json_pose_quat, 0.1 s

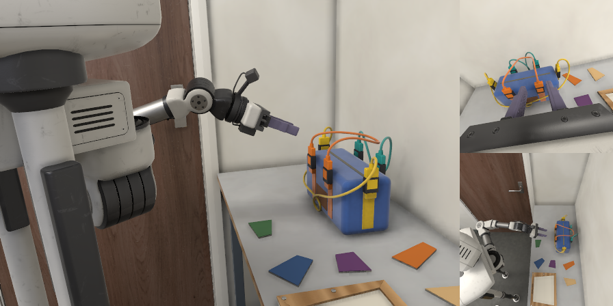R 687 14 259, 75 -52 -41, -56 -83 2, 39. Base. Camera 1 -567 467, 62 73 -28, 75 -66 -6
{"arm": {"position": [0.687, 0.014, 0.259], "rotation": [0.165, 0.805, -0.242, 0.515], "gripper": 0.039}, "base": [0.000, 0.000, 0.000]}

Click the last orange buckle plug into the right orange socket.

{"arm": {"position": [0.679, 0.019, 0.273], "gripper": 0.079}}
